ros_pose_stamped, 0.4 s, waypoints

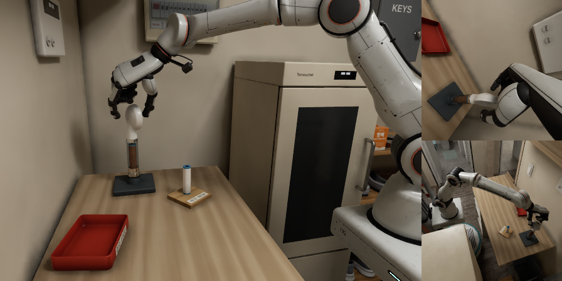R 697 -439 253, 10 -42 -90, 97 24 0, 42, tips 22 22 176, 22 110 178, 9 61 106, -14 57 94, -30 55 84. Base. Camera 653 449 419, -22 -93 -28, -97 23 3
pose: {position: {x: 0.6967, y: -0.4392, z: 0.2530}, orientation: {x: 0.601, y: 0.768, z: -0.137, w: 0.174}}
gripper: {position: 0.0420}
thumb: {thumb_x: 0.0218, thumb_y: 0.0224, thumb_z: 0.1764}
index: {index_x: 0.0215, index_y: 0.1098, index_z: 0.1777}
middle: {middle_x: 0.0092, middle_y: 0.0614, middle_z: 0.1055}
ring: {ring_x: -0.0137, ring_y: 0.0566, ring_z: 0.0939}
little: {little_x: -0.0299, little_y: 0.0553, little_z: 0.0842}
base: {forward: 0.0000, left: 0.0000, turn_left: 0.000}

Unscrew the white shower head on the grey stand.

pose: {position: {x: 0.6540, y: -0.4110, z: 0.2554}, orientation: {x: 0.641, y: 0.733, z: -0.116, w: 0.197}}
gripper: {position: 0.0422}
thumb: {thumb_x: 0.0219, thumb_y: 0.0226, thumb_z: 0.1764}
index: {index_x: 0.0214, index_y: 0.1099, index_z: 0.1775}
middle: {middle_x: 0.0092, middle_y: 0.0615, middle_z: 0.1056}
ring: {ring_x: -0.0138, ring_y: 0.0567, ring_z: 0.0941}
little: {little_x: -0.0294, little_y: 0.0553, little_z: 0.0840}
base: {forward: -0.0001, left: 0.0001, turn_left: 0.000}
